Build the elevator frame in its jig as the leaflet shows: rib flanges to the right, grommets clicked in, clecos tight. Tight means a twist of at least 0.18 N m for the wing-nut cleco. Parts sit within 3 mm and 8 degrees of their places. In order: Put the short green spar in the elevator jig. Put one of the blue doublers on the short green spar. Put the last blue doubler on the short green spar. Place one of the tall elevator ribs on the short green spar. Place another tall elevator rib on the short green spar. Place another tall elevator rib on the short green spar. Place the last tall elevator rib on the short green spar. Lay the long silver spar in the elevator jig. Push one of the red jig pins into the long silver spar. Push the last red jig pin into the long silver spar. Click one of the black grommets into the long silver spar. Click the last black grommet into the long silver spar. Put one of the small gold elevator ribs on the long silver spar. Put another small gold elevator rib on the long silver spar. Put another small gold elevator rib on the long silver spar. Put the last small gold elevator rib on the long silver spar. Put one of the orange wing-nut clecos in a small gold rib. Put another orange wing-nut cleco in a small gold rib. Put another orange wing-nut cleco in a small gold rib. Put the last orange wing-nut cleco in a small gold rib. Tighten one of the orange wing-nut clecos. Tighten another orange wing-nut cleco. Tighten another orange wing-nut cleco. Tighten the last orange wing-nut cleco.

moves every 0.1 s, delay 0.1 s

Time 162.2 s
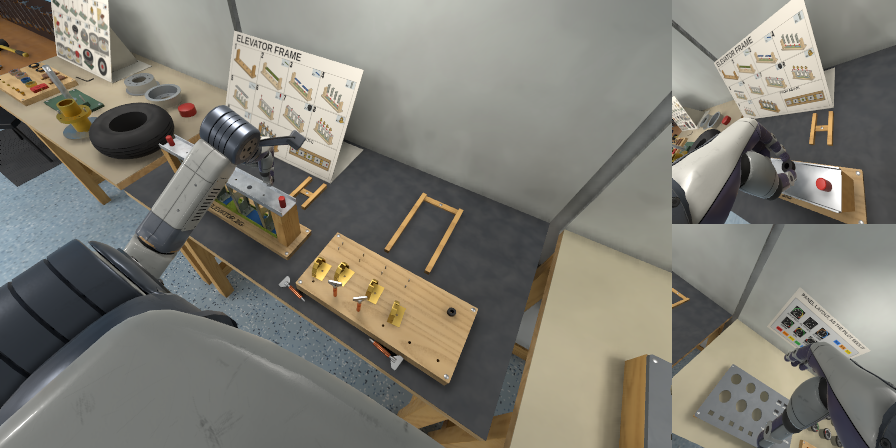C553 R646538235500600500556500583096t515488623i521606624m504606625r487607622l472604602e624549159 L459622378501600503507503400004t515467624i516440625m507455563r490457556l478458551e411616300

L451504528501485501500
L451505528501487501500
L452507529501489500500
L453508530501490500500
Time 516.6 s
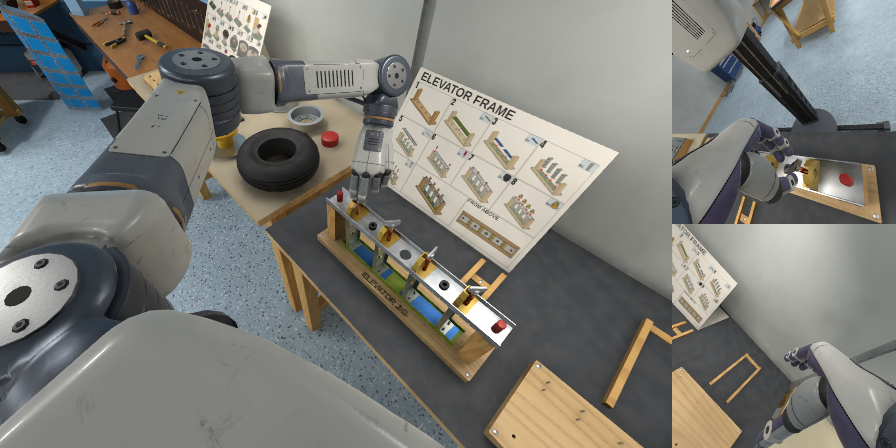C553 R646539235500600500556500583096t515488623i521606624m504606625r487607622l472604602e623549159 L514617362500600501510499599022t515472624i524434625m506435625r490460566l478461559e450556350

L500499500500443499500
L501500500500441499500
L500500500500442499500e449495483
L499499500500446499500
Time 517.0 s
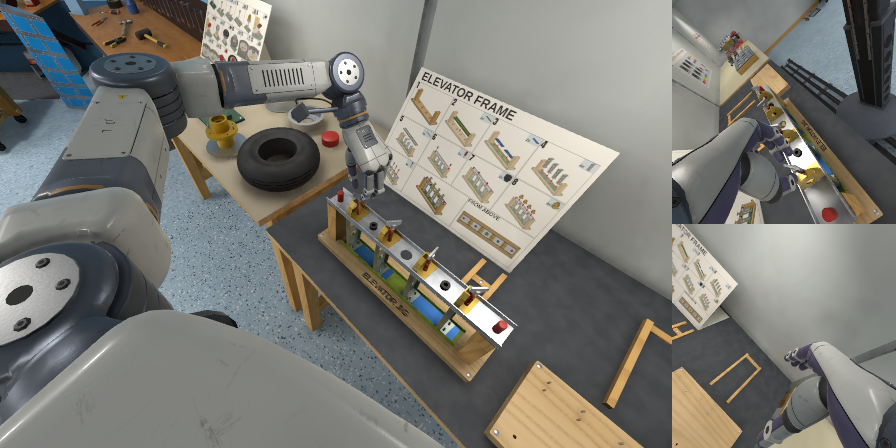C553 R646538235500600500556500583096t515488623i521606624m504606625r487607622l472604602e624549159 L514617362499600500433499574022t515472624i524434625m506435625r490460566l478461559e430557345

L500499499500453499500e466490485
L501500499500457499500
L501500500501460499500
L501500500501463499500e487490492
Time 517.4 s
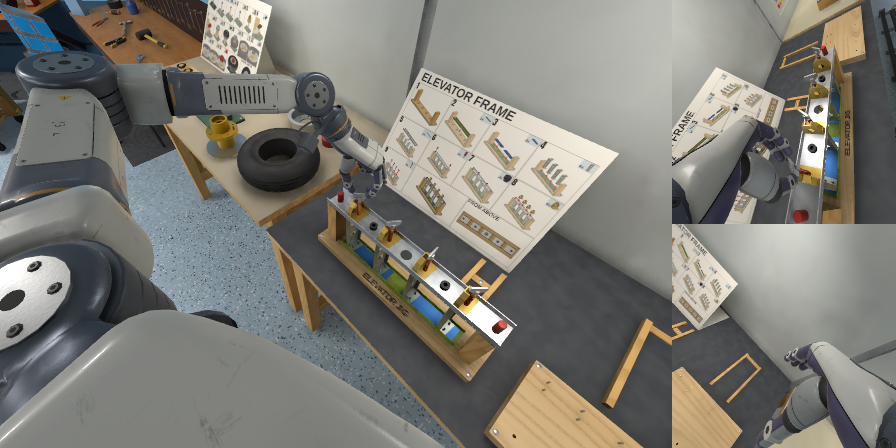C553 R646539235500600500556500583096t515488623i521606624m504606625r487607622l472604602e624549159 L514617362499600499400499504022t515472624i524434625m506435625r490460566l478461559e414553338

L501499499500465499500
L500499499500465500500e496504498
Re501500502 L500500499500462500500e500517500
Re500499501 L500500501501460500500e506524503
